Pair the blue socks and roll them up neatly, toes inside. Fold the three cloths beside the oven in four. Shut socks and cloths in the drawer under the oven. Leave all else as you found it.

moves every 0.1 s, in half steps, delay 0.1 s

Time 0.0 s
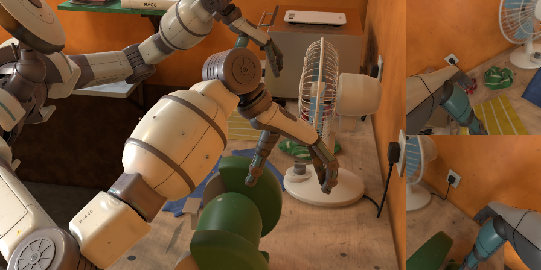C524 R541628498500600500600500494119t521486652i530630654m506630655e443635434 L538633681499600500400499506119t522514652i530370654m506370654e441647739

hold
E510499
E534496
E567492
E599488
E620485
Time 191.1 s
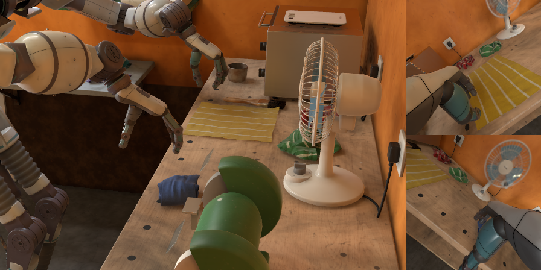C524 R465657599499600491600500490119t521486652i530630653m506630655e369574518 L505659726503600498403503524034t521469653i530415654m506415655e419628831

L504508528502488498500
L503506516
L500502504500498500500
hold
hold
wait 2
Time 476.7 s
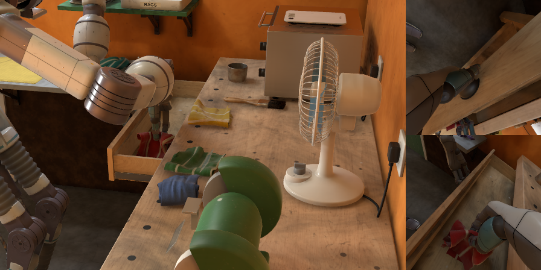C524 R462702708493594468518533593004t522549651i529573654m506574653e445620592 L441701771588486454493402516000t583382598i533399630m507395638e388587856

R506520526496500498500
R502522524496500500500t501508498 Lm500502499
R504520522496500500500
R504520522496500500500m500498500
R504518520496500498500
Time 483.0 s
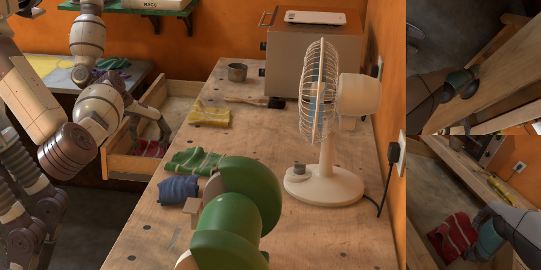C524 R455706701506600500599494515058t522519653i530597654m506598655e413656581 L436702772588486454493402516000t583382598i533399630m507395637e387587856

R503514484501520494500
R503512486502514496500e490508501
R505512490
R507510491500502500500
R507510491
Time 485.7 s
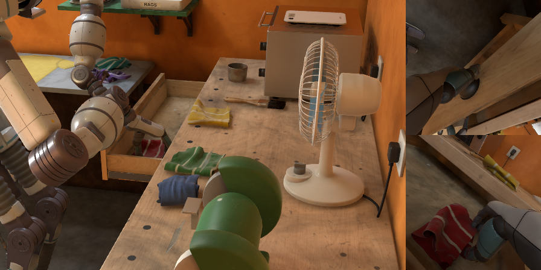C524 R458717696505600501600495504061t521518653i530599655m506599655e408659581 L435702772588486454493402517000t583382598i533400630m507395638e387587856

R494502503500504500500t500496500i500503500m500501500
R494502501498504500500t501492500i500505500m500504500
R494502501498504500500t501495500i500503500m500502500
R494502501500504500500t501492500i500505500m500505500
R494502501500504500500t500495500i500503500m500502500 Lm500501499
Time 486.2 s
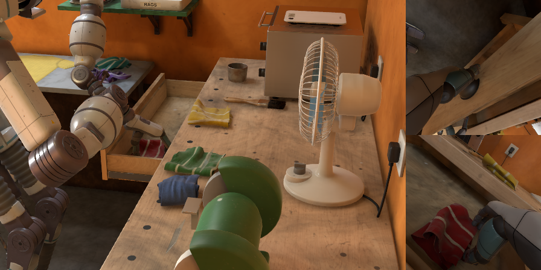C524 R457717697504600500600496500071t521512653i530605654m506603655e408661582 L436702772588486454493402516000t583382598i533400630m506395637e387587856

R494502501500504498500t500492500i500505500m500504500
R494502503500504498500
R494502503500504500500t500493499i500506500m500504500 Lm500500499
R494502501500504500500t501494499i500502500m500503500
R494502501500504500500t501495499m500504500 Li500506499
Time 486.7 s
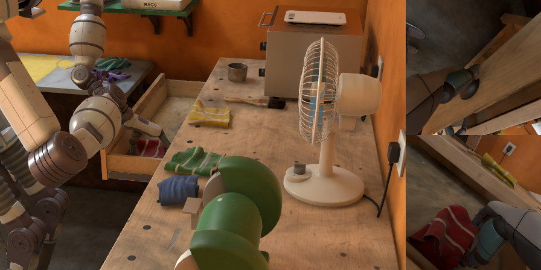C524 R456717697504600500600496497086t521504653i530612655m506608655e407662584 L435702772588486454493402516000t583382598i533400630m507395637e387587856

R494502501500504500500t501495500i500501500m500504500
R494502503500504500500
R494500503500504498500m500502500 Lm500501500
R496500500500504498500t500498500i500502500m500503500
R496500500500504500500t500499500
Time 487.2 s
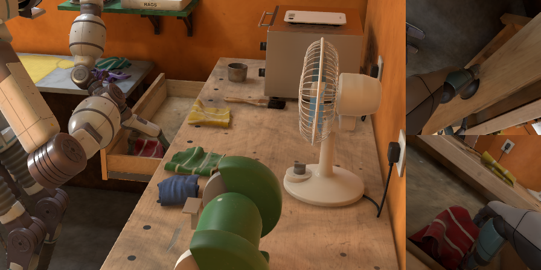C524 R455718698504600500600496493094t522498653i530613655m506613655e406664585 L435702772588486454493402517000t583382598i533399630m507395637e387587856

hold
Rt500501501
Rt500502501
Rt500503501
R500498498
R502486498t500503500
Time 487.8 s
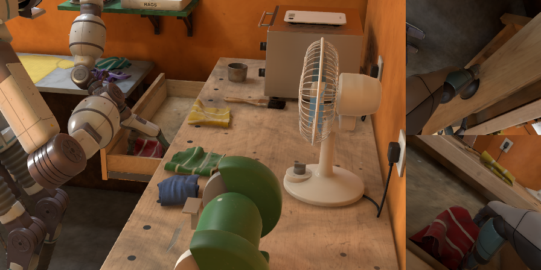C524 R454717698503600500600497492095t521499654i530614655m505615655e406664586 L435702772588486454493402516000t583382598i533399630m507395637e387587856

R502474498t500503500e512490499
R502464498t500501500e516488499
R502460498e514490499
R498456496e512490499
R494452495i500498500m500498500e512488497
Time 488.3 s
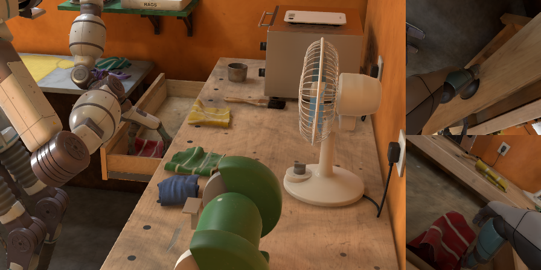C524 R454707697504600500600496492093t522501654i530614655m505615655e409662585 L435701772588486454493402517000t583382598i533399630m507395637e387587856

R493450493500494500500t500499500i500499500m501500500e513482489
R493448491500488500500t500503500i500497500m500499500e514476481
R491446489500482500500t500500499i500498500m500499500e514470473
R493444487500480500500t500503500i500496500m500495500e513466467
R496440482500478500500t500504500e513460461
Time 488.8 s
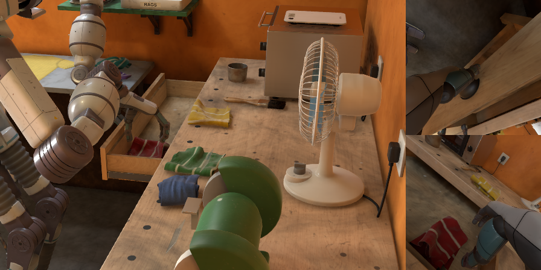C524 R453694695504600501600496504089t522502653i530611655m506612655e412655579 L435701772588486454493402517000t583382598i533399630m507395637e387587856

R498436478500476500500t500505500i500496500m500495500e512454455
R498436472500476500500t500504500i500497500m500496500e508448449
R497436468502476500500t500504500i500496500m500496500e503446444
R499440464502476500500t500504500i500497500m500497500e497442438
R501446460500474500500t500504500i500496500m500496500e490440435
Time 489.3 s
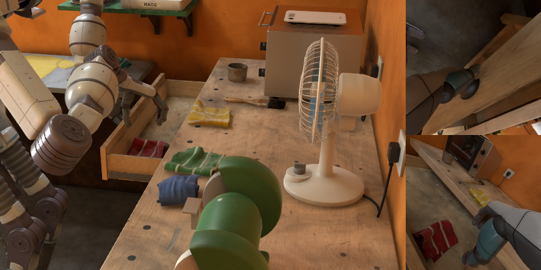C524 R452676687505600502596495526076t522509653i530605655m506605655e414641565 L435701772588486454493402517000t583382598i533399630m507395637e387587856

R506448453500474500500t500504500i500497500e482434429
R512452447502474502500t500501500m500499500e471430424
R521454440502472500500t500506500i500496500m500498500e463424421
R526458434502472500500t500502500i500497500m500497500e455422422
R530462429502474500500t500504500i500496500m500495500e450422426
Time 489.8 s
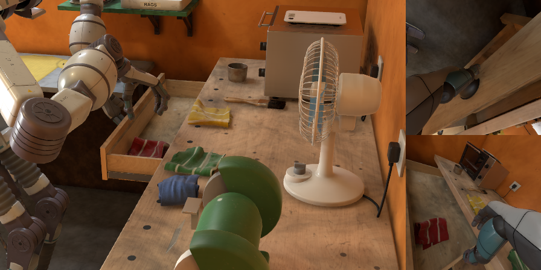C524 R457662671505600503585494553065t522515653i530600655m506601655e406621544 L435701772588486454493402516000t583382598i533399630m507395637e387587856

R532470427500472502500t500501500i500499500m500499500e446426434
R532480427500472502500t500506500i500496500m500498500e443434443
R532488427502472500500t500502500i500497500m500497500e444442451
R530494427502472500500t500504500i500495500m500495500 Li500507498
R530496427502474500500t500504500i500495500m500495500
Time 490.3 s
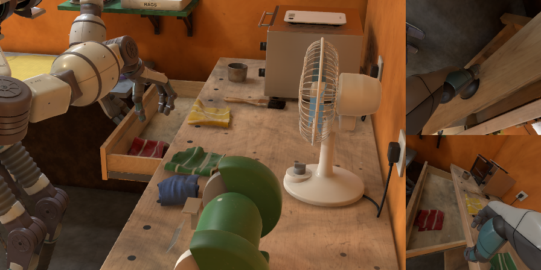C524 R465658653504600504570494572056t522519653i530595655m506596655e392604530 L435701772588486454493402516000t583382598i533399630m507395637e387587856

R530496427502474500500m500495500 Lm500502499
R530498425502474500500t499504500i500496500m500495500
R530498427502474500500t499504500i500497500m500496500 Li500507499
R530498429500474500500t500504500i500496500m500496500
R528498433500474500500t500505500m500497500 Lm499502500
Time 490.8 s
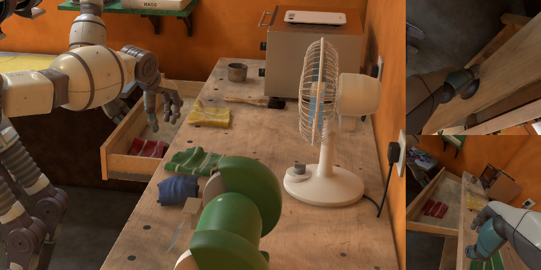C524 R473657634503600507550492586043t521525653i530589655m506589655e383597524 L435701772588486454493402517000t583382598i534399630m507395637e387587856

R529498435500474500500t500502500i500499500m500499500
R529500439500476500500t500506499i500496499m500497499e502496500
R529502443500478500500t500502500i500497500m500497500e510496503 Li499507499
R530504447500482500500t500501500i500500501m500499500
R532508449498486500500t500504500i500498500m500499500 Li499508499
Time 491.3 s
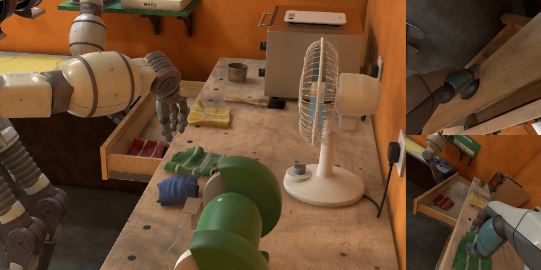C524 R481658618502600508530492595035t521530653i530585655m506585654e383597524 L435702772588486454493402516000t583382598i533399630m506395638e387587856

R532516451498492500500t500501500i500499500 Lm500502499
R530522455t500502500i500497500m500499500
R527528462t499500500i500501500
R522528470t499500500i500501500
R514530479t500499500i500501500
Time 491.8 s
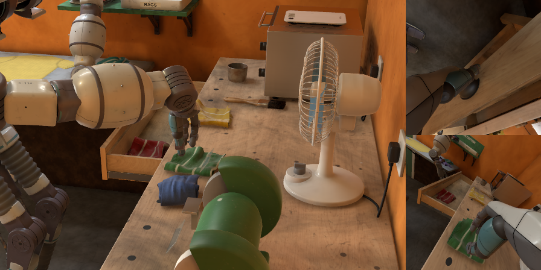C524 R489664606502600508527492596032t521532653i530584655m506584654e386600526 L435702772588486454493402516000t583382598i533399630m507395637e387587856

R509530485t501500500
R505532492e502506502
R501532494e502504502
R500520496 Li500507498
hold
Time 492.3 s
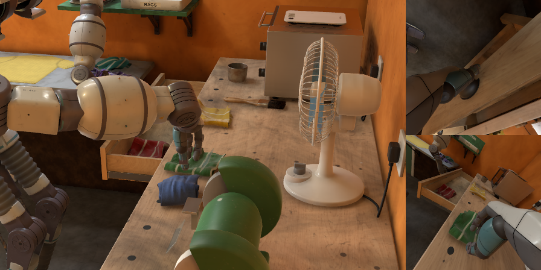C524 R491672604502600507527492596032t522532653i530584655m506584654e386602527 L435702772588486454493402516000t583382598i533399630m507395637e387587856

R498500500 Lm500501499
hold
hold
R500504500
R500510500
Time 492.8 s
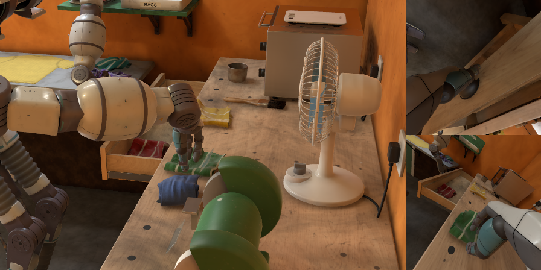C524 R491672604502600507527493596032t522532653i530584655m506584654e386602527 L435701772588486454493402517000t583382598i533399629m507395637e387587856

R498514500
R498516498
R500518498
R500518500 Li500508499
R500514500
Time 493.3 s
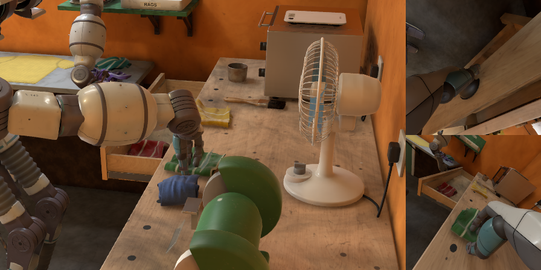C524 R491677604502600507527493596032t522532653i530584655m506584654e387604528 L435701772588486454493402517000t583382598i533399629m507395637e387587856

R498510498t500502500i500498500m500498500
R498506500m500499500
Rt500506499i500496499m500498499 Lm500502500
R500504502502500500500t500511498i500493498m500497499
hold
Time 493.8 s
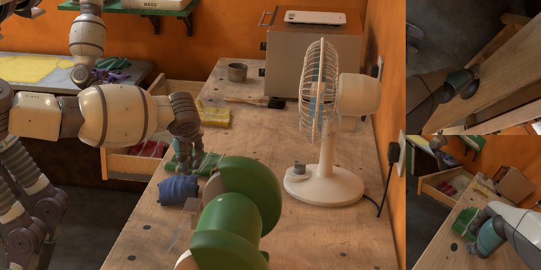C524 R491677604502600507527493596023t522537652i530579654m506582654e387605528 L435702772588486454493402517000t583382598i533399630m507395637e387587856

R500502502t501509498i500495499m500497500
R498500502502500498500t501508498i500495499m500497499
R498500502m500497499
R498500502502500500500t500504499i500497500m500497500
R500498502504500500500t500503500i500497500m500497500
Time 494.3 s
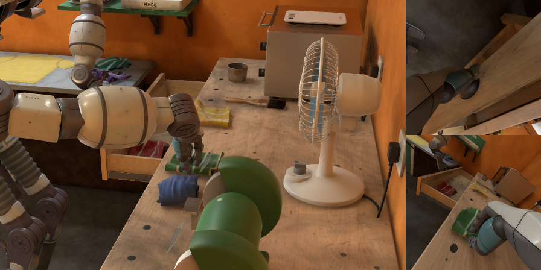C524 R491678605502600509527491596006t523548650i530573652m506577653e387606528 L435702772588486454493402517000t583382598i533399630m507395638e387587856

R500498502 Lm500501499
R500500502502500500500t500503500i500497500m500497500 Li499507499
R500500502502500500500t500504499i500496499m500497500
Rt500504499m500497500
R500500500502500498500t500504499i500496499m500497500
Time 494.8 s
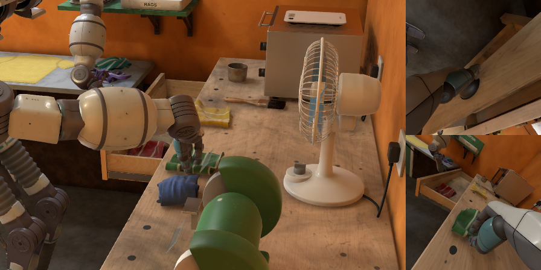C524 R491678606503599511527489596001t523550650i530570653m506573653e386606528 L435701772588486454493402517000t583382598i533399630m507395637e387587856

Rt500504499i500496499
R498500500t500505499i500495499
Rm500498500
Rm500498499
Rt500506498i500494498m500498499 Li500508498m499501500
Rm500498499
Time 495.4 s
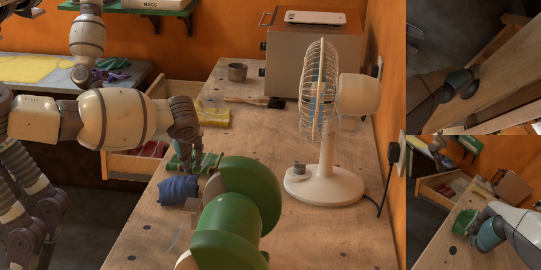C524 R491678606504599511527488596000t523550651i530570653m506571653e386606528 L435701772588486454493402517000t583382598i533399630m507395637e387587856

hold
hold
R500490502 Lm500501499
R500480504498500500500
R501474506
R501472506498500502500
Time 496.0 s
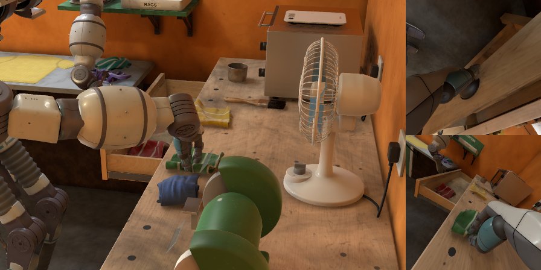C524 R491675607503599511527489596000t523551651i530570653m506570653e386605528 L435702772588486454493402516000t583382598i533399630m507395637e387587856

R503470508496500502500e510480499
R503468510
R503464514496498500500
R501466516496498502500
R506462520496500502500
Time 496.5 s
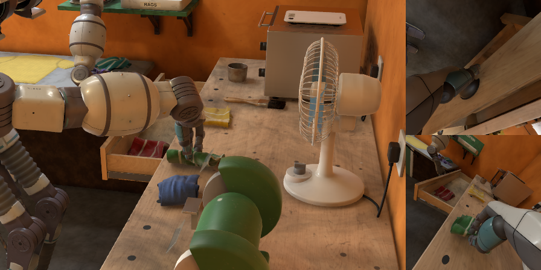C524 R492666609502600507526492596000t523551651i530570653m506569653e390601528 L435702772588486454493402517000t583382598i533399630m507395637e387587856

R506464524496500500500
R506462526496498500500
R504462526496498502500 Li499507499
R504462528494500503500e525478508
R505462530494500501500e527476508
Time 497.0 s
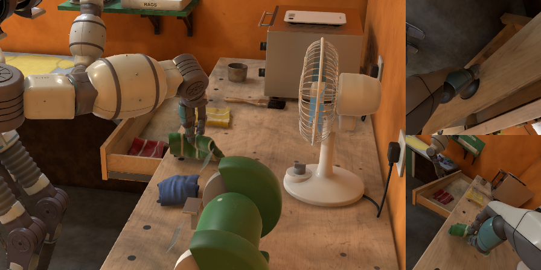C524 R494656616501600504526496596000t523551651i530570653m506569653e395597530 L435702772588486454493402517000t583382598i533399630m507395637e387587856

R505464532496498500500
R503466532496498500500
R505464532496498500500
R503468532496500502500
R503472532496500502500
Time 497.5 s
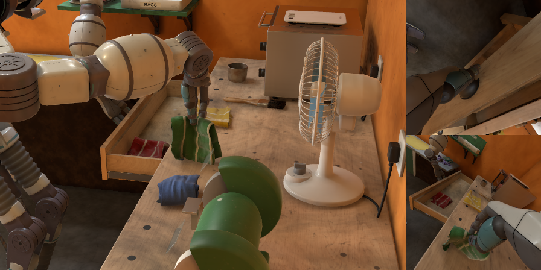C524 R495647625500600499525501597000t523551651i530570653m506569653e403593533 L435702772588486454493402516000t583382598i533399630m507395637e387587856

R501476530496498500500
R499478530496498500500
R498480528496500500500
R496484528e519484510
R494486527498500500500
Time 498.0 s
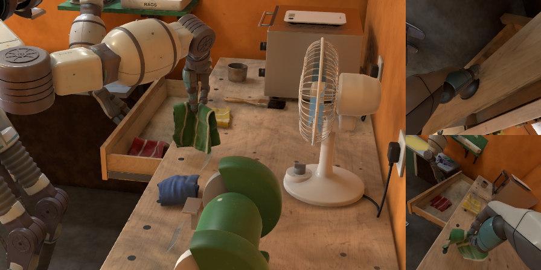C524 R495641633499600495524505597000t523551651i530570653m506569653e409590536 L435702772588486454493402516000t583382598i533399630m507395637e387587856

R494486523498500500500 Li500507498
R496490518
R497494510
hold
hold
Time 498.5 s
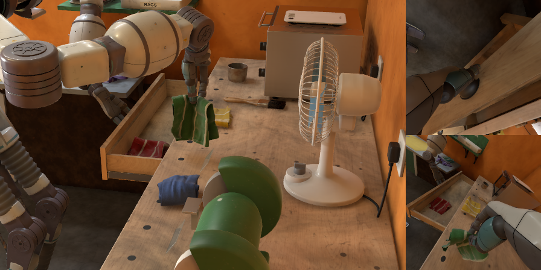C524 R494639638498600494524506597000t523551651i530570653m506569653e411589538 L435702772588486454493402517000t583382598i533399629m507395637e387587856

R500498498
R500498498498500500500 Li500508499m500502500
hold
hold
hold
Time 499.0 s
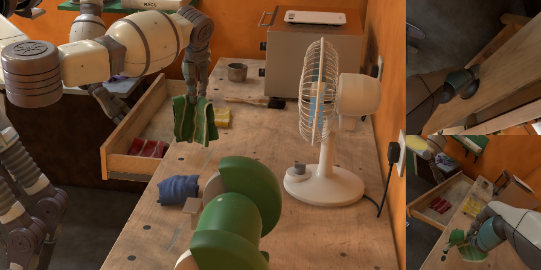C524 R494638638498600493524507597000t523551651i530570653m506569653e411588538 L435702772588486454493402517000t583382598i533399630m507395638e387587856

hold
hold
hold
Lm500501499
R498500502
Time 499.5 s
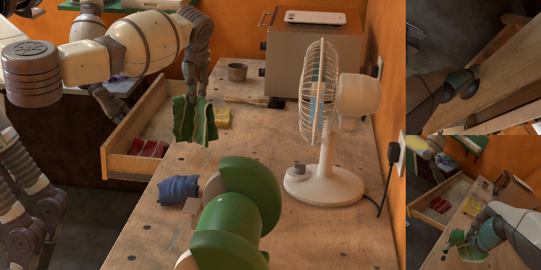C524 R494638637498600493524507597000t523551651i530570653m506569653e411588538 L435702772588486454493402517000t583382598i533399630m507395638e387587856

R491498509
R482496520
R474494528
R471494535
R466496543
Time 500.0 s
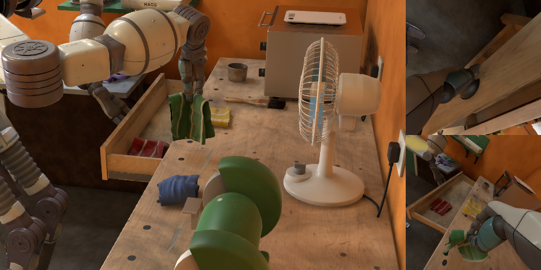C524 R490638642498600493524507597000t523551651i530570653m506569653e412588538 L435702772588486454493402517000t583382598i533399630m507395637e387587856

R462496549 Lm499501499
R457498558e515494511 Li499507498
R453498566e519494514
R452500572e526498520
R452504574e530502526 Lm500502500
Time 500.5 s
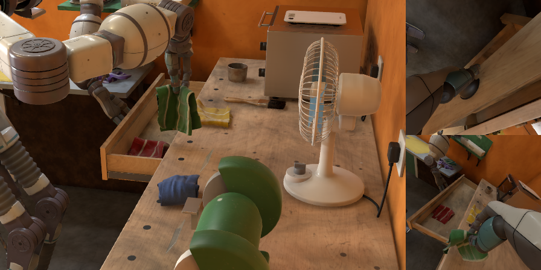C524 R479637658499600493524507597000t523551651i530570653m506569653e417588542 L435701772588486454493402517000t583382598i533399629m507395637e387587856

R452506576e535504529
R454508576e537506533 Li500508499
R456514576e541510539
R460516578e544510544
R467520579498498502500
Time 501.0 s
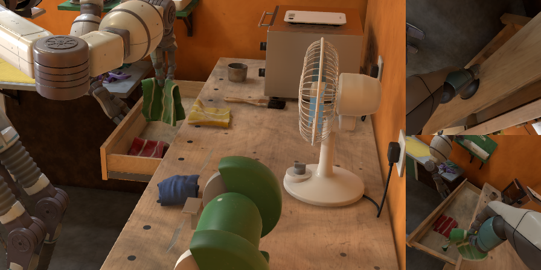C524 R467640679498600493524507597000t523551651i530570653m506569653e428589552 L435702772588486454493402516000t583382598i533400630m507395638e387587856

R473522583496498502500
R479526584494498501500
R485528584494498501500
R489534581496500500500e551512580 Lm500501499
R491538579496500500500
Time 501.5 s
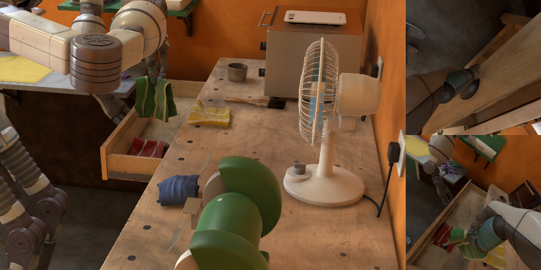C524 R462647702497599488523513597000t523551651i530570653m506569653e443593573 L435702772588486454493402516000t583382598i533399630m507395638e387587856

R494540577496498500500
R496542575496498500500
R500544568496500500500
R503544560496500498500
R505544554496498498500e519516563
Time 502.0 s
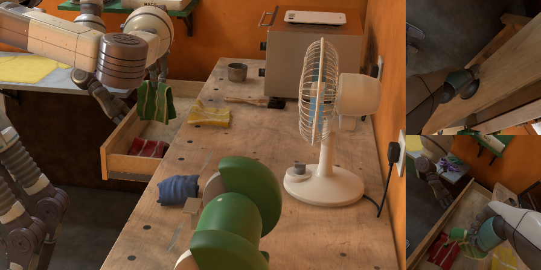C524 R461659722495598483522518596000t523551651i530570653m506569653e453599594 L435702772588486454493402517000t583382598i533399630m507395637e387587856

R506542548
R506540542498500500500
R505540536498500500500
R503540532498498500500
R502538528498498500500
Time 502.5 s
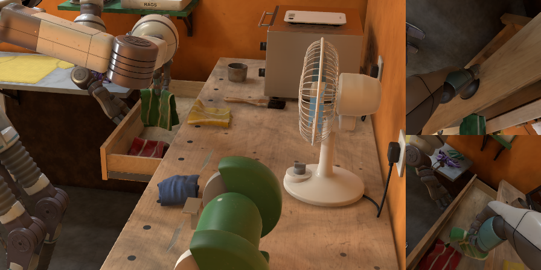C524 R463671734495598479521521595000t523550651i530570653m506569653e455605607 L435702772588486454493402517000t583382598i533399630m507395637e387587856

R504536520498500498500
R501536516498500498500
R501536510498500500500e502510520 Li499507498
R501534510
R501532510498500500500
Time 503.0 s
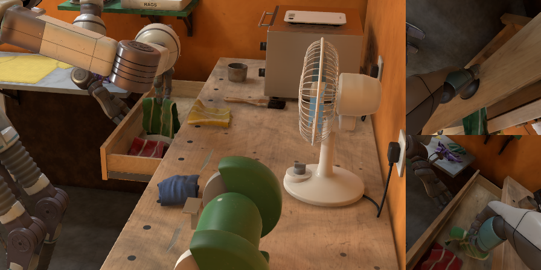C524 R463681739495597477520524595000t523550651i530570653m506569653e456609614 L435702772588486454493402517000t583382598i533399630m507395637e387587856

R499532510 Lm499501500
R503526516498498500500
R504522522
R504522526498500498500
R504522526
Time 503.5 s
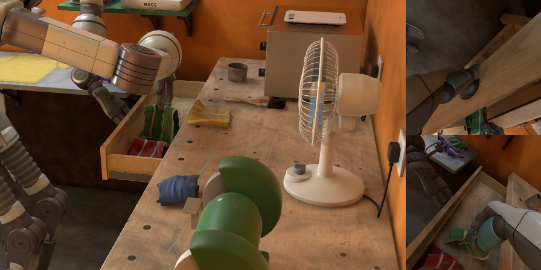C524 R464689743494597475519526595000t523550651i530570653m506569653e455613621 L435701772588486454493402516000t583382598i533399629m506395638e387587856

R504520528498500500500 Li500508499m500501499
R502518528e495524535
R503518530498500500500e487542533
R504520528e481554532 Lm500501499
R504520528498498498500e477556532
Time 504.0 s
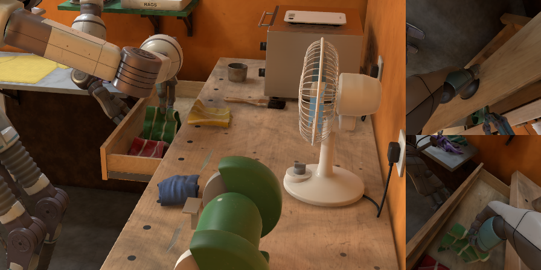C524 R466695751493596473519528594000t523550651i530570653m506569652e453622630 L435702772588486454493402516000t583382598i533399630m506395637e387587856

R504522526e477556532 Lm501501500
R504522526498500500500e477552534
R504522524498500500500e483534534
R504522524e491514533
R502524524498500498500e495508533
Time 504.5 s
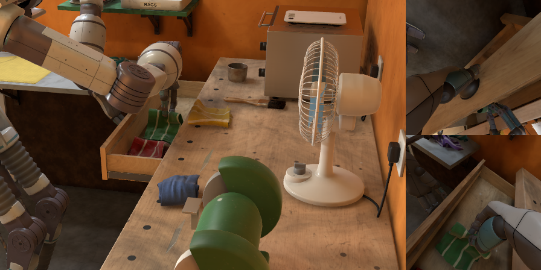C524 R467701758493595471519530593000t523550651i530570653m506569652e448632639 L435701772588486454493402517000t583382598i533399630m507395638e387587856

R504524522 Lm499501499
R504522524498498500500
R504520522e485520531
R502522520e476534528
R501522516498500498500e480528526 Li500507498
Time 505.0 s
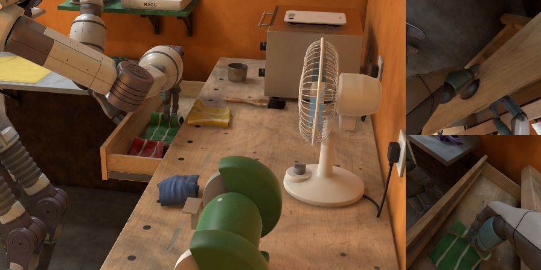C524 R468707764493595469518532593000t523551651i530570653m506569652e444637647 L435702772588486454493402517000t583382598i533399630m507395637e387587856

R501520516
R501518516
R503518512498500500500
R501516510
R501514510
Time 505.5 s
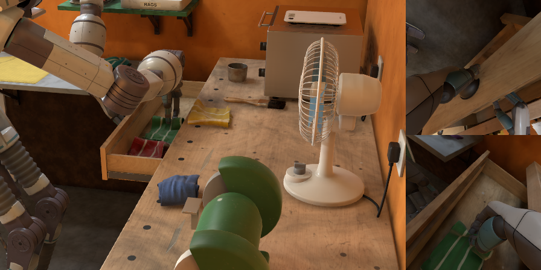C524 R469713768493594467518534592000t523551651i530570653m506569652e442640653 L435701772588486454493402516000t583382598i533399630m507395637e387587856

R501510506
R500504502
hold
hold
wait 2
Li500508499
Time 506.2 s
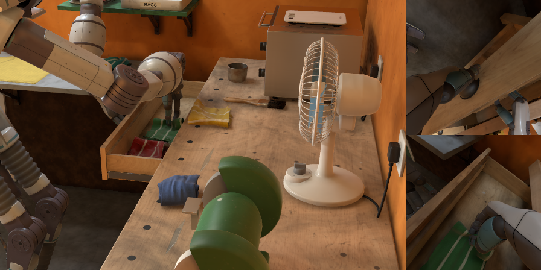C524 R469715769493594467518534592000t523551651i530570653m506569652e442640655 L435702772588486454493402516000t583382598i533399630m507395637e387587856

Lm500502500
hold
hold
hold
hold
hold
hold
Lm499501499
Li499508498
hold
hold
hold
hold
hold
hold
hold
Lm500501500
hold
hold
Li500507498
Lm500501499
hold
hold
hold
hold
hold
Li500508499
hold
hold
hold
hold
hold
hold
hold
Lm500501500
hold
hold
hold
hold
hold
Li499508498
hold
hold
hold
hold
Lm499502499
hold
hold
Li500508499
hold
hold
hold
hold
hold
Lm500501500
hold
hold
Lm500501499
hold
hold
hold
hold
hold
hold
hold
Li499508498
hold
hold
hold
hold
hold
hold
hold
Li500508498
hold
hold
hold
Lm500501500
hold
Li500508499
hold
hold
hold
hold
hold
Li499508498
hold
Lm499501499
hold
hold
hold
hold
hold
hold
Lm500501499
hold
hold
hold
Lm500501500
Li500508499
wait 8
Li500508498
hold
hold
Lm500501499
hold
hold
hold
hold
hold
hold
hold
Rt500505499i499495499 Li499507498
Rt500504499
Ri500496499m500500501
R501500506498500500500t500501500i500498499m500501501
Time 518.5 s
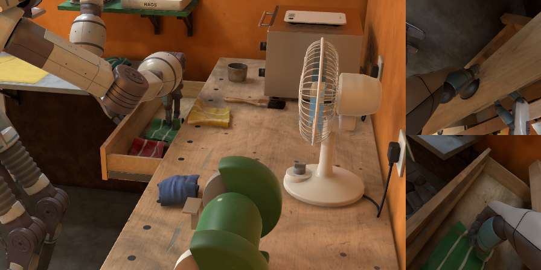C524 R469715769493594467518534592000t522550651i530569654m506569653e442640655 L435701772588486454493402517000t583382598i533399629m507395637e387587856

R501500510t499495501i500503500m500504501
R501500512498500500500t499491502i500505501m500505501
R501500512496500500500 Li500508499m499501500
R501500512t500493501i500505501m500504501
R501500510t500497500i500502500m500502500
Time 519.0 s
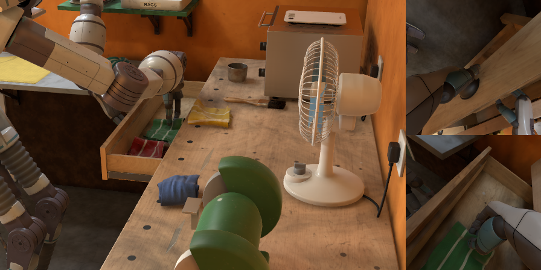C524 R470715772493593464518537591013t521541653i530575655m506575654e441639660 L435701772588486454493402517000t583382598i533399630m507395637e387587856

R501496508504500500500t500496500i500504500m500504500
R501492506508500499500t500499500i500501500m500501500
R500494504508500497500t500496500i500504500m500504500 Lm500501500
R500494504508500497500t500498500i500502500m500502500
R500494504508500497500t500496500i500504500m500504500
